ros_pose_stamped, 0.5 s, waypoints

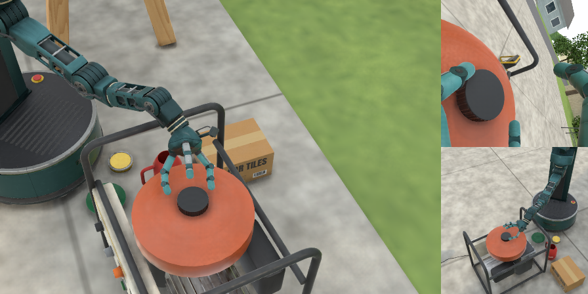R 819 -263 589, 50 -82 -29, -66 -58 49, 116, tips 0 -67 153, 57 33 153, -57 33 153. Camera 1221 -1034 1736, -25 61 -76, 92 39 1
pose: {position: {x: 0.8192, y: -0.2626, z: 0.5894}, orientation: {x: 0.778, y: -0.193, z: 0.426, w: 0.418}}
gripper: {position: 0.1159}
thumb: {thumb_x: 0.0000, thumb_y: -0.0667, thumb_z: 0.1526}
index: {index_x: 0.0571, index_y: 0.0330, index_z: 0.1526}
middle: {middle_x: -0.0572, middle_y: 0.0330, middle_z: 0.1526}

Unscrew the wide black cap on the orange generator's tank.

pose: {position: {x: 0.8321, y: -0.2738, z: 0.5601}, orientation: {x: 0.768, y: -0.195, z: 0.435, w: 0.427}}
gripper: {position: 0.1161}
thumb: {thumb_x: 0.0000, thumb_y: -0.0669, thumb_z: 0.1526}
index: {index_x: 0.0573, index_y: 0.0332, index_z: 0.1526}
middle: {middle_x: -0.0573, middle_y: 0.0332, middle_z: 0.1526}
